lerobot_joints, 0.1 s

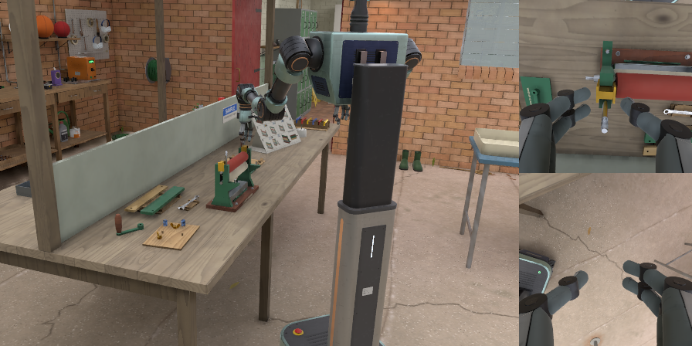R joints 40 4 71 -10 -102 56, 637 -321 319, 13 -22 -97, 47 -84 26, 42, tips 0 -30 145, 12 29 146, -12 28 146. L joints 38 -1 63 -1 -100 -39, 611 224 251, 0 -1 -100, -77 64 -1, 36, tips 0 27 146, 12 -26 146, -12 -26 146. Torso joints 942. Base. Camera -1476 989 800, 88 -36 -31, -37 -93 3
{"right_j1.pos": 39.5, "right_j2.pos": 3.9, "right_j3.pos": 71.2, "right_j4.pos": -9.8, "right_j5.pos": -102.4, "right_j6.pos": 55.6, "right_grip.pos": 33, "right_thumb_x.pos": 0.0, "right_thumb_y.pos": -30.1, "right_thumb_z.pos": 145.2, "right_index_x.pos": 11.5, "right_index_y.pos": 29.1, "right_index_z.pos": 146.1, "right_middle_x.pos": -11.5, "right_middle_y.pos": 28.5, "right_middle_z.pos": 146.3, "left_j1.pos": 37.9, "left_j2.pos": -1.3, "left_j3.pos": 62.9, "left_j4.pos": -0.5, "left_j5.pos": -100.3, "left_j6.pos": -39.2, "left_grip.pos": 29, "left_thumb_x.pos": 0.0, "left_thumb_y.pos": 27.3, "left_thumb_z.pos": 145.7, "left_index_x.pos": 11.5, "left_index_y.pos": -26.2, "left_index_z.pos": 146.5, "left_middle_x.pos": -11.5, "left_middle_y.pos": -26.2, "left_middle_z.pos": 146.5, "t1.pos": 942.3, "forward.pos": 0.0, "left.pos": 0.0, "turn_left.pos": 0.0}

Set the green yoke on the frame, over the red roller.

{"right_j1.pos": 39.5, "right_j2.pos": 3.9, "right_j3.pos": 71.2, "right_j4.pos": -9.8, "right_j5.pos": -102.4, "right_j6.pos": 55.6, "right_grip.pos": 33, "right_thumb_x.pos": 0.0, "right_thumb_y.pos": -30.4, "right_thumb_z.pos": 145.3, "right_index_x.pos": 11.5, "right_index_y.pos": 29.5, "right_index_z.pos": 146.2, "right_middle_x.pos": -11.5, "right_middle_y.pos": 28.7, "right_middle_z.pos": 146.1, "left_j1.pos": 38.3, "left_j2.pos": -0.2, "left_j3.pos": 68.3, "left_j4.pos": 0.4, "left_j5.pos": -106.1, "left_j6.pos": -38.1, "left_grip.pos": 30, "left_thumb_x.pos": 0.0, "left_thumb_y.pos": 28.3, "left_thumb_z.pos": 145.8, "left_index_x.pos": 11.5, "left_index_y.pos": -27.2, "left_index_z.pos": 146.5, "left_middle_x.pos": -11.5, "left_middle_y.pos": -27.2, "left_middle_z.pos": 146.5, "t1.pos": 942.3, "forward.pos": 0.0, "left.pos": -0.2, "turn_left.pos": 0.0}
